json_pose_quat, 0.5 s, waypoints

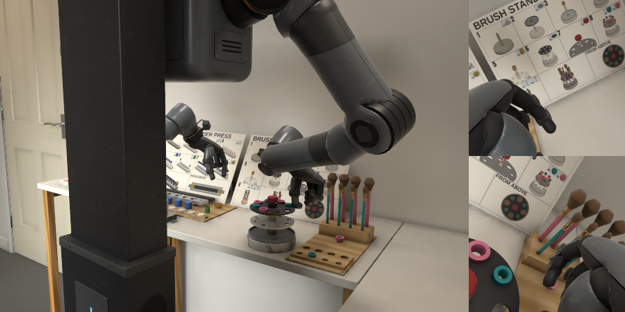R 434 -101 923, 1 0 -100, 98 -18 1, 15, tips 17 24 107, 26 68 109, 6 44 72, -13 40 64. L 417 209 975, 0 -26 -97, -99 -10 2, 20, tips 17 -21 123, 26 -71 124, 6 -44 75, -13 -40 67. Base. Camera -528 -605 1250, 77 61 -17, 62 -78 1
{"right": {"position": [0.434, -0.101, 0.923], "rotation": [0.003, 0.769, 0.639, 0.003], "gripper": 0.015, "thumb": [0.017, 0.024, 0.107], "index": [0.026, 0.068, 0.109], "middle": [0.006, 0.044, 0.072], "ring": [-0.013, 0.040, 0.064]}, "left": {"position": [0.417, 0.209, 0.975], "rotation": [0.096, 0.736, -0.664, 0.088], "gripper": 0.020, "thumb": [0.017, -0.021, 0.123], "index": [0.026, -0.071, 0.124], "middle": [0.006, -0.044, 0.075], "ring": [-0.013, -0.040, 0.067]}, "base": [0.000, 0.000, 0.000]}

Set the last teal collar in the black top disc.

{"right": {"position": [0.371, -0.167, 0.845], "rotation": [0.018, 0.805, 0.593, 0.014], "index": [0.025, 0.067, 0.109], "middle": [0.006, 0.044, 0.074], "ring": [-0.013, 0.040, 0.066]}, "left": {"thumb": [0.017, -0.020, 0.123], "index": [0.025, -0.070, 0.124], "middle": [0.006, -0.044, 0.074]}}
